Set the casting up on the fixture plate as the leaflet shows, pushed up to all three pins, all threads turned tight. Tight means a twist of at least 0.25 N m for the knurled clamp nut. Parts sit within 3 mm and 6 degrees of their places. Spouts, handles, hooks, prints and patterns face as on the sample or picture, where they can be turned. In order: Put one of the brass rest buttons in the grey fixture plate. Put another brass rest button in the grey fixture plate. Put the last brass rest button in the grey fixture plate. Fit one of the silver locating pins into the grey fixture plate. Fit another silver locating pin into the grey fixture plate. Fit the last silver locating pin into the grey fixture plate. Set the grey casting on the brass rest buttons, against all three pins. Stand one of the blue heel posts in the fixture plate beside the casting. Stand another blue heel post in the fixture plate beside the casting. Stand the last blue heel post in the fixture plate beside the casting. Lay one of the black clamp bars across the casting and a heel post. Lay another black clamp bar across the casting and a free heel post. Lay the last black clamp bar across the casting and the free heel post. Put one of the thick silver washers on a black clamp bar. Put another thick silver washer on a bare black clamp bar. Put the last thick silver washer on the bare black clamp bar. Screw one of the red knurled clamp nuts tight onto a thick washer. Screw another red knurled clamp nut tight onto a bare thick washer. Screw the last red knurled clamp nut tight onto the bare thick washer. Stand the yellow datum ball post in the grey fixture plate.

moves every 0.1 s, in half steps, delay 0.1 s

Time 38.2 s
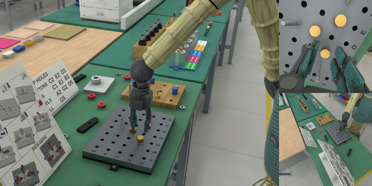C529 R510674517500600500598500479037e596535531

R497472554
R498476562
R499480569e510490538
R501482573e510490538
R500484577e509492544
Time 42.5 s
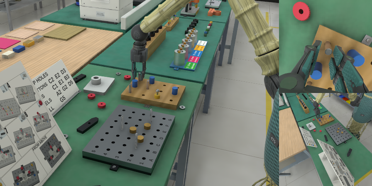C529 R508683643500600500598500478030e595548611

R500498498
R500498498500500500478
hold
R500500500
hold
hold
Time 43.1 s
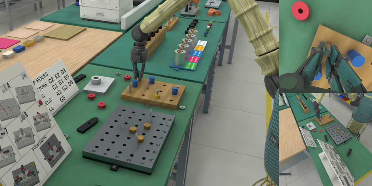C529 R508683643500600500598500478012e595548611

hold
R500498498500500500504
R500496498
R500492498
R500478498
R500462498
R500452498
R503450496
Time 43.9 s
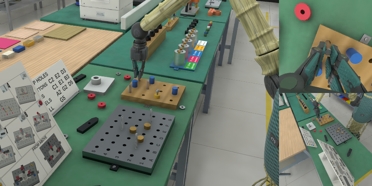C529 R508679643500600499598500478012e597546610

R501454492e516480478
R503460484e512482476
R504464472e514480476
R508466465e516478474
R509470457e517478470
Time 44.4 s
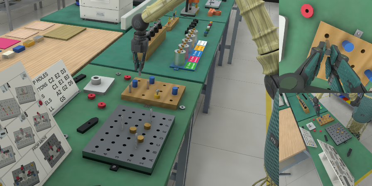C529 R509668639500600500598500478012e602541605

R508472449e517478468
R510472439e518476464
R513476433
R514478427
R514480421
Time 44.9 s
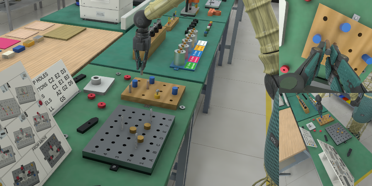C529 R511660625500600500598500478012e607534596

R516482411
R517484404
R516486397
R517488391e517478434
R519490392500500498500
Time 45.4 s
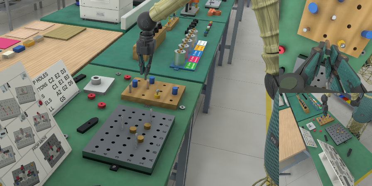C529 R515656600500600500598500478012e612528582

R519490390
R519490394
R518492402
R516494411
R513498419e513494456
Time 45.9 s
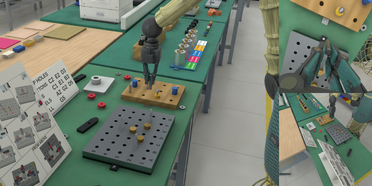C529 R520654571500600501598500479012e616524564

R512500425e509496455
R512504427
R513506429
R513508433
R510512439
